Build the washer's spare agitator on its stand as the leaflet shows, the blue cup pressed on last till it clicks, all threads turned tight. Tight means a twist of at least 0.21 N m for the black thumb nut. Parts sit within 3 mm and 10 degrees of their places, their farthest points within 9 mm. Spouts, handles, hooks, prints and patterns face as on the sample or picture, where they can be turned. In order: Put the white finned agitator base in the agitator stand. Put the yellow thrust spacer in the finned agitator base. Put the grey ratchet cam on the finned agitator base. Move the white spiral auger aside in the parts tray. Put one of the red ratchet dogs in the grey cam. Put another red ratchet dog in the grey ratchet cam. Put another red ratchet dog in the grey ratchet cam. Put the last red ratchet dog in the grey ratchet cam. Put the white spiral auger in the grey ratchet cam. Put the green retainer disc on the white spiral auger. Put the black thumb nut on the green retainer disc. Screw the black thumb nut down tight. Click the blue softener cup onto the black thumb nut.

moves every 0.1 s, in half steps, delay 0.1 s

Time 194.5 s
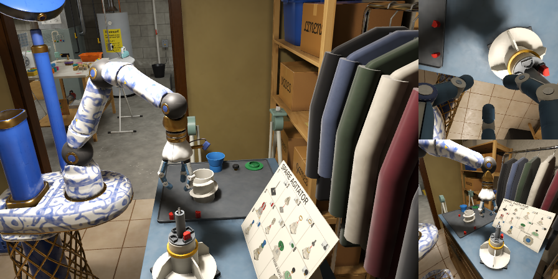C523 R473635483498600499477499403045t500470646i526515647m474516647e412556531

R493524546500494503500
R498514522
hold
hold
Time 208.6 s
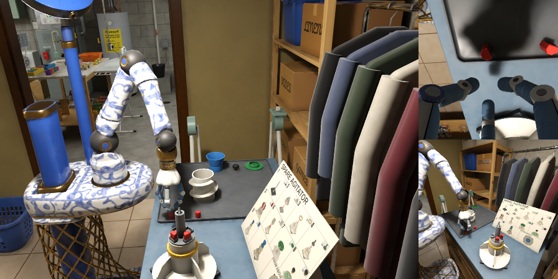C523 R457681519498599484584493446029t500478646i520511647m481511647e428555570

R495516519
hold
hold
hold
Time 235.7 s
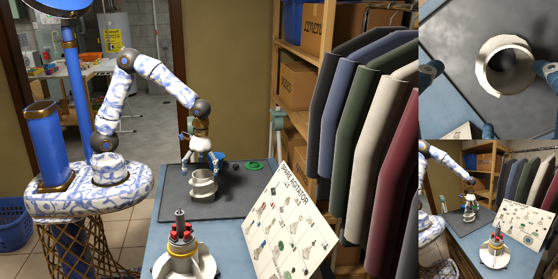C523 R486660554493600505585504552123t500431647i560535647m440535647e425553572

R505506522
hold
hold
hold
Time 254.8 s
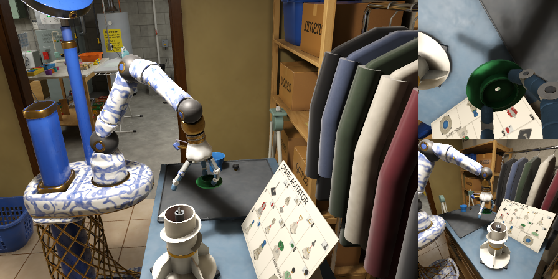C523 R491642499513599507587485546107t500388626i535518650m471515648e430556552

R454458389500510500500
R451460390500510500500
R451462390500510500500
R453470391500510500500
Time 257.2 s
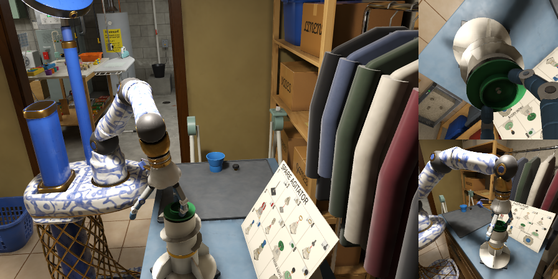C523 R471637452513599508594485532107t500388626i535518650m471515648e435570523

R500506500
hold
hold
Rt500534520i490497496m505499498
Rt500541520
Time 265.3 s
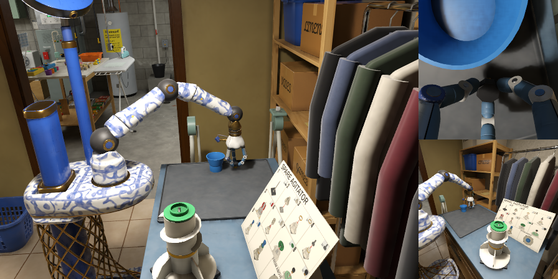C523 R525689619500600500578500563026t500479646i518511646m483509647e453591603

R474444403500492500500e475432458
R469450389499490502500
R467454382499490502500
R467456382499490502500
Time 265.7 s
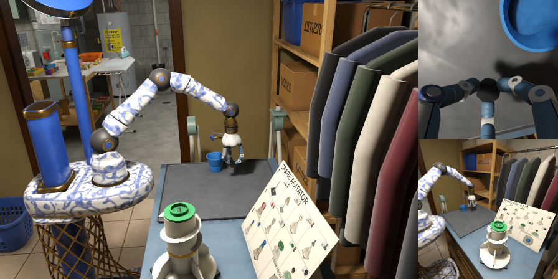C523 R519678599501600500574499568026t500479646i518510646m483509647e448577596

R466456381499490502500
R467456382499488502500
R467454382499488502500
R466454384499490502500
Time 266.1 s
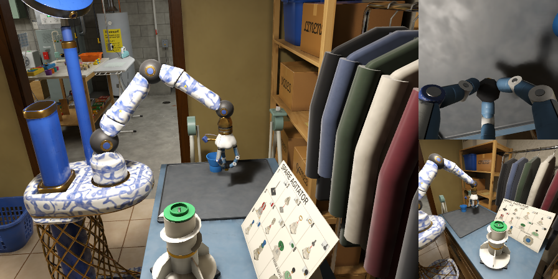C523 R512669575501600501568499573025t500479646i518510646m483509646e442566583

R466456384499490502500e474472456
R466456384499490502500
R466456384499490502500
R466454384499490502500
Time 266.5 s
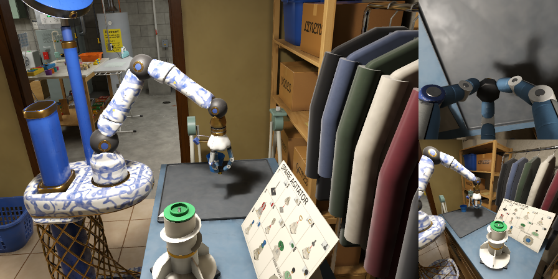C523 R504659551500600501562499578025t500479646i518510646m483509646e435559572

R467454382499490502500
R469454384499490502500
R468456385499490502500
R465456385499488502500
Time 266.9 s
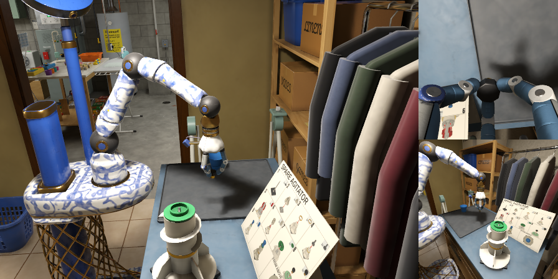C523 R497650527500600501556499583025t500479646i518510646m483509646e431556563

R465456385499488502500
R468456385499490502500
R468456385500490500500i484490491m517492491e509510461
R466454384500490500500
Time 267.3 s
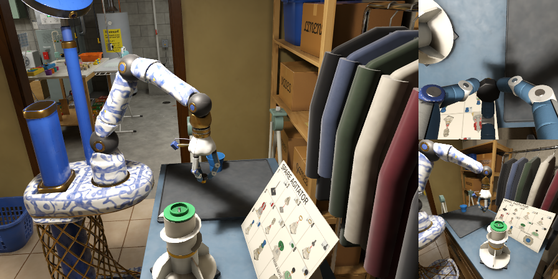C523 R490641503499600501549500587025t500479646i518510646m483509646e430556554

R466454387499490502500
R468456385499490502500
R468460385500490500500
R466462384498490499500
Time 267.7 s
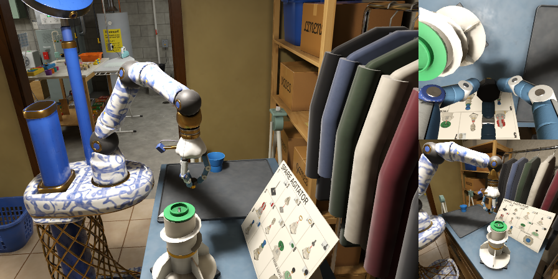C523 R483631479499600501542499591025t500479646i519510646m483510646e433560543

R465472388497490500500
R470484398499490502500
R480504429500492500500
R489520463
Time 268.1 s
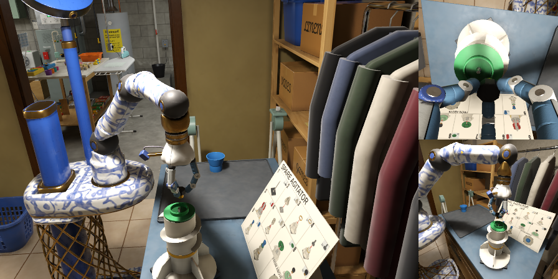C523 R476626456499600501536499593025t500479646i519510646m483510646e435568527

R496516489498498499500
hold
hold
hold
hold
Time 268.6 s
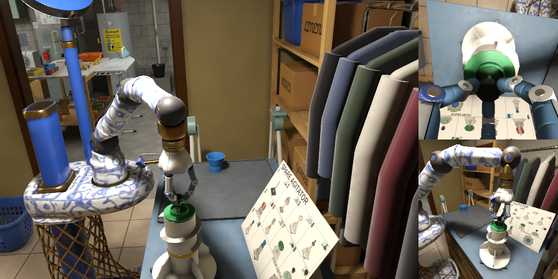C523 R475629453499600501534499594025t500479646i519510646m483510646e435570523

hold
R502500501
R500500503
hold
hold
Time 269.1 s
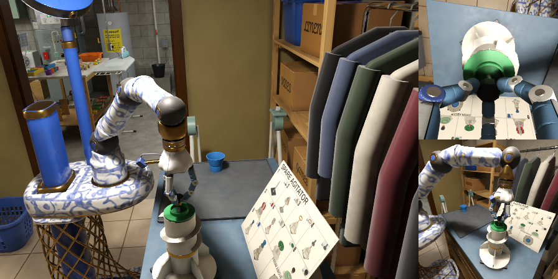C523 R476629454499600501534499594025t500479646i519510646m483510646e435570524

hold
R500502500
R500506500501500498500
R500508500501502496500
R499508502
R499508502500500497500
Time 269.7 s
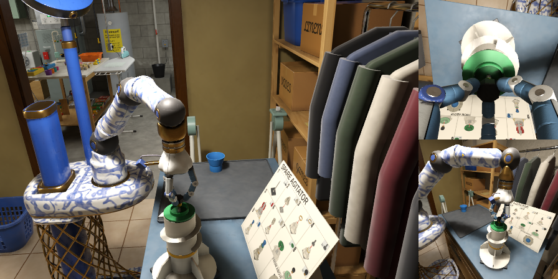C523 R476630454501600501535498594025t500479646i519510646m483510646e434570524

R500510500
R500512500
R500510500
R500510500
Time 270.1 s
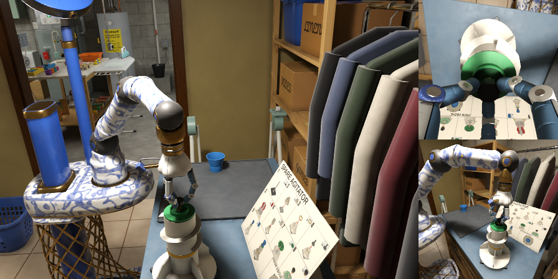C523 R475632454502600501535498594025t500479646i519510646m483510646e434569524

R500510500
R500510500
R500508500
R500500500
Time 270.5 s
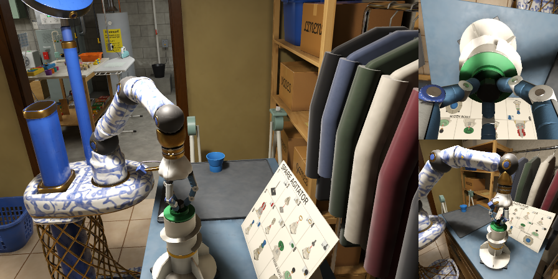C523 R476634454502600501535498594025t500479646i519510646m483510646e434569524

hold
hold
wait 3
R498500499500524500500
R498500499501550498500
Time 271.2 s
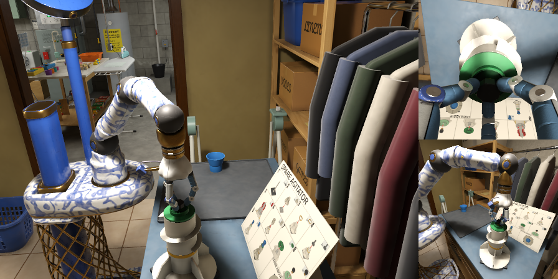C523 R476634454502600501536498593025t500479646i519510646m483510646e434569524

R500500500501578498500t500512495i483491491m515490491
R500500500502600501500
R500500500502612501500
R500500500503614500500
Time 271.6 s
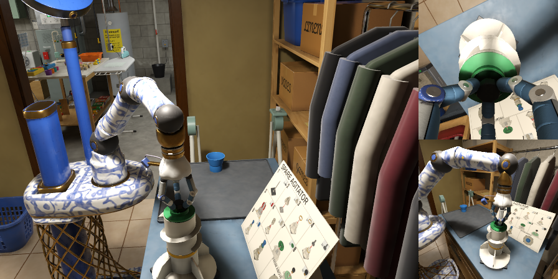C523 R475634454502600501583498556025t500479646i519510646m483510646e436570526

R499500502503616500500e521510509
R500500500503616500500
R502500501502614501500
R502500501503614500500
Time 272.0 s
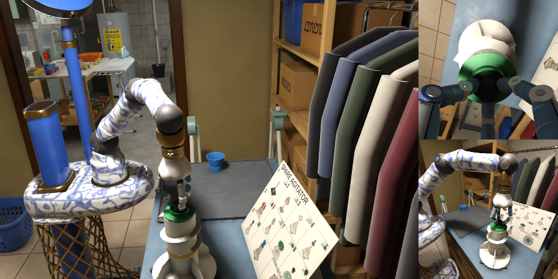C523 R475634454502600500597498476026t500479646i518510646m483509646e440572527

R502500501503614500500
R502500501503616500500e522516508
R503500503503616500500
R503500503502614501500
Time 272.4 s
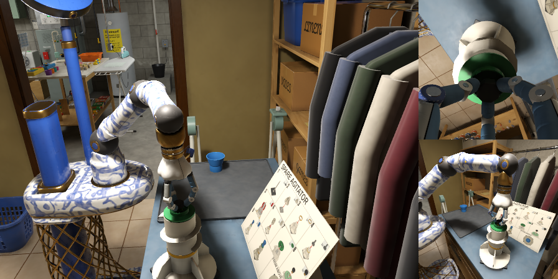C523 R475634454502600501548500412026t500479646i518510646m483509646e443574529

R502500501502614501500
R503500503503614500500m517492491
R503500503503616500500
R503500503503616500500e522520502
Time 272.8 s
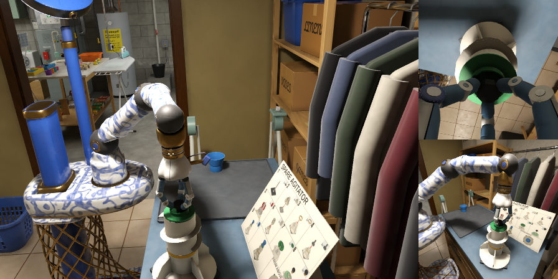C523 R475634454501600501468501405026t500479646i518511646m483510646e447577530

R504500501502614501500
R503500500502614501500
R503500500503614500500
R502500501503612500500
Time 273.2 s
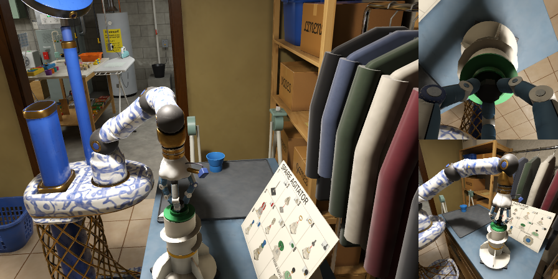C523 R475634454501600501408501460026t500480646i518511646m483510646e450580530

R502500501502592501500
R502500501502566501500
R502500501500534500500e509510502
R502500501500512500500
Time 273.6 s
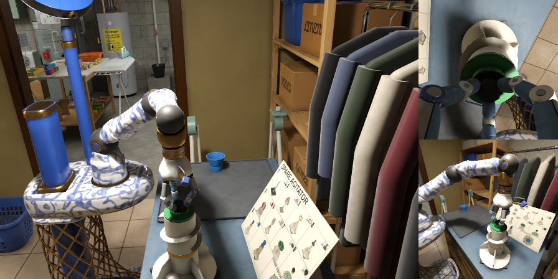C523 R475634454501600502402501518026t500480646i519511646m483511646e452582530

hold
hold
R501500498501496498500t500508497i487493494m512492494
R501502498501494498500t500503499i495497498m504497498
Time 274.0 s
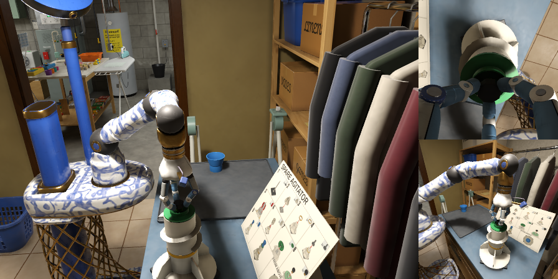C523 R475634454501600501402501520026t500480646i519511646m483511646e453584531

R501504498500492500500t500499500i501500500m500501500
R501504498500486500500t500499500i501500500m499501500
R500504497500456500500t500498500i502500500m499501500
R498504499498422499500t500497500i502500500m498501500
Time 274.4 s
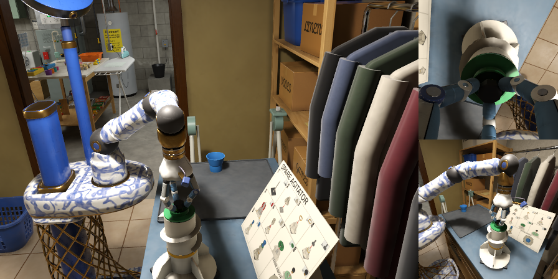C523 R475634454501600502401501511030t500479646i520513647m481512647e453583530

R498500499498396499500t500497500i503501500
R500498500498382499500i501501500m499501499
R498498499497378497500e488484498
R498500499497376497500
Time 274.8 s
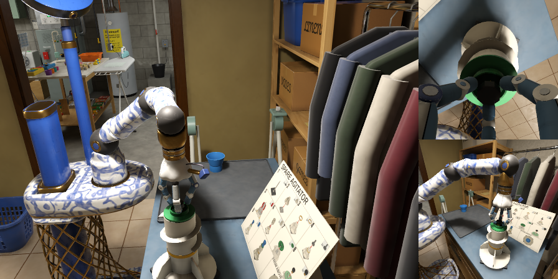C523 R475635454501600502421502439035t500476646i523513647m479513646e450580530

R500500500497376500500t500499500
R500498500497378500500m499500501
R500498500498378499500t500499500m498500501
R500500500498376499500t500499500i501500500e484486494
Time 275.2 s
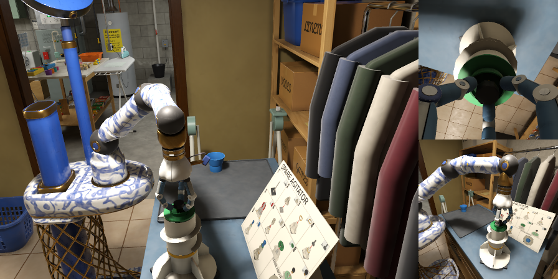C523 R475635454501600501497501400036t500475646i522513647m478513646e447577530

R498500499498376499500
R500500500498376499500
R498498499498378499500
R500498500497378500500e484490494
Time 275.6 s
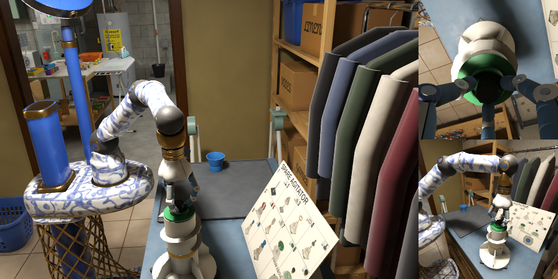C523 R475635454502600501576499435037t500474646i523513647m477513647e443574528

R500498500497376500500
R500500500498376499500
R498500499498378499500
R500498500498378499500e485492493
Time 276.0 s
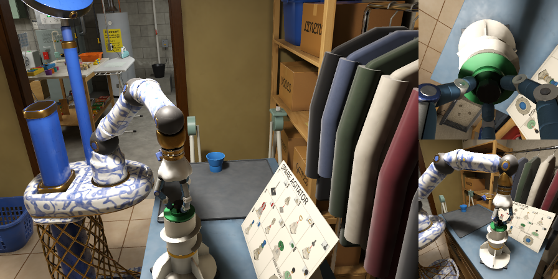C523 R475635453502600501598498518037t500474646i523513647m477513647e439571526

R502498501498376499500
R500500500498378499500
R498500499497388497500
R500500500497404497500
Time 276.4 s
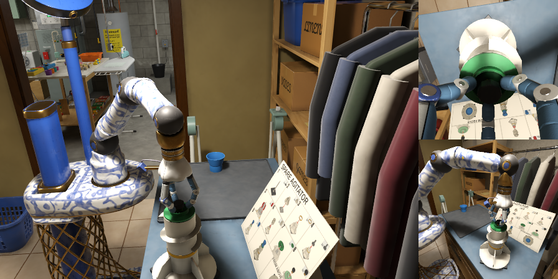C523 R475635454502600502549497587037t500474646i523513647m477513647e435570524

R500500500497440500500
hold
R500498500500496500500
hold
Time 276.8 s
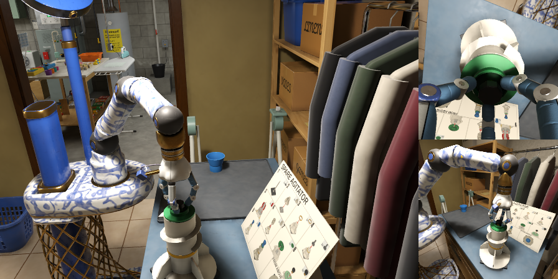C523 R475635453502600501515499599037t500474646i523513647m477513647e433569523

hold
R500500500500504500500t500502500i497499500m503498500
R499500502500506500500t500504500i496498500m505497500
R499500502500508500500t500504500i496498500
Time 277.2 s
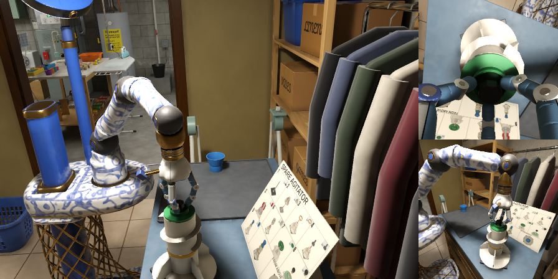C523 R475635453502600501516498599035t500475646i522513647m478513647e433569523

R500500500500508500500t500504500i496497500m505497500
R500500500500506500500t500504500i498499500m500500499
R500500500500510500500t500504500i500500499m500500499
R500500500502534501500t500502499i495498498m505497498
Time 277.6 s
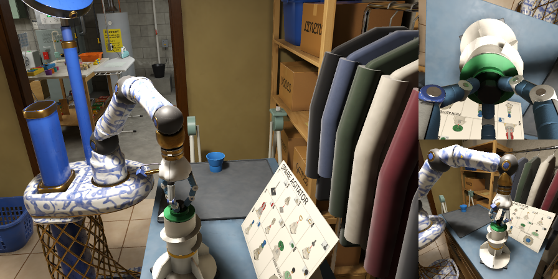C523 R475635454502600501521498598029t500479647i520511647m480511647e433569524

R500500500502562501500t500506497i489494495m512493495e515508507
R500500500502588501500t500510495i483492493m517489492
R500500500502604501500t500511495i483492492m517489492
R500500500503612500500t500512494i481492491m517489491
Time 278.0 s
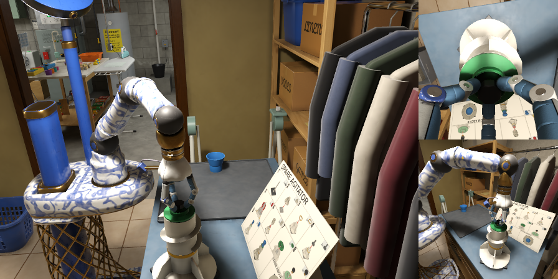C523 R475635454502600501565498576026t500480646i520510646m482511646e435570525

R500498500503616500500
R500498500503616500500i481493491
R503500500502614501500e522512511
R503500500502614501500
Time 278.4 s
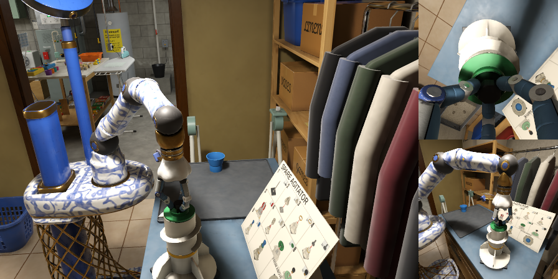C523 R475635454503600501600497504026t500480646i520509646m483510646e438571526

R503498500504616501500
R501498498503616500500
R501500498503614500500
R501500498503614500500i481495492m516491492e521516507
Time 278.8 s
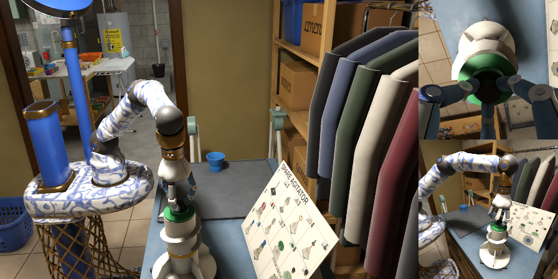C523 R475635454502600501570499429026t500479646i519509646m482509646e442573528

R501498498503616500500
R503498500502616501500
R503500500502614501500
R501500498503614500500
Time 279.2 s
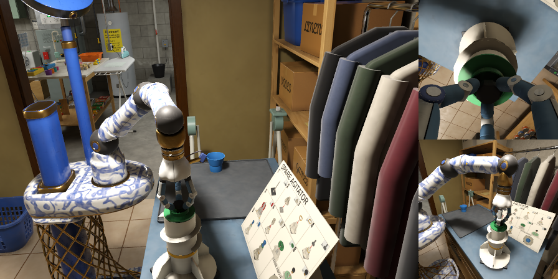C523 R475635454502600501495501400026t500479646i518509646m481509647e446576530

R501500498503616500500e519518502
R501500498503616500500i484494492m519492491
R501500498503614500500
R500500500503614500500
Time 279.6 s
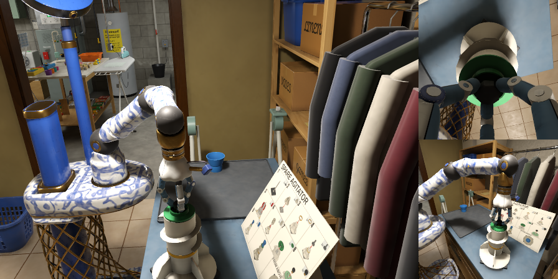C523 R475635454502600501423502437026t500479646i518510646m481509647e449579530

R500500500502612501500e517518498
R500500500502600501500
R501500498503580500500
R500498500501546498500
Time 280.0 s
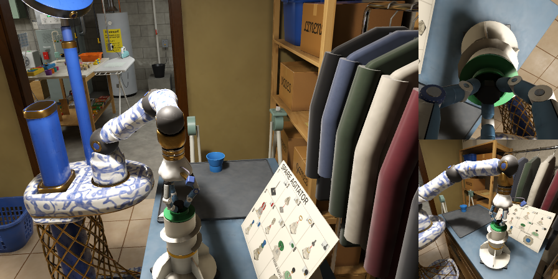C523 R475635454501600501400501506026t500480646i519510646m482510647e452582531

R500500500500518500500
hold
hold
R500498500500496500500t500509496i487495494m514493494
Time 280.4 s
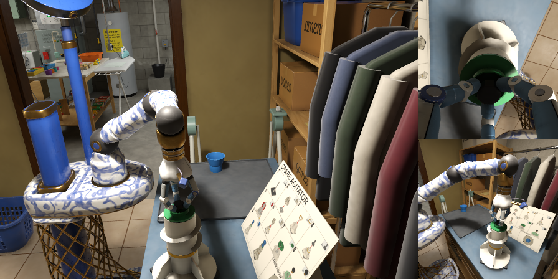C523 R475635454502600501402501521026t500480646i519510646m482510647e453583531

R500498500500494500500t500503499i495498498m505498498
R500500500500492500500t500499500i501500500m500501500
R500500500501486498500t500499500i501500500m499501500
R500500500500456497500t500498500i502501500m499501500
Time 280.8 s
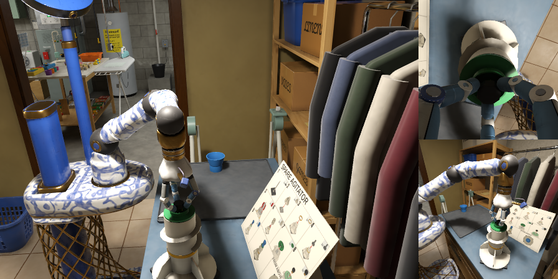C523 R475635454501600501401501516029t500478646i520511647m480510647e452583530

R500500500498422499500t500498500i502501500m498501500e494492501
R500498500497396500500t500497500i503501500m498502500
R501498498496382499500t500498500i502501500
R500498500497378497500t500498500m498502500
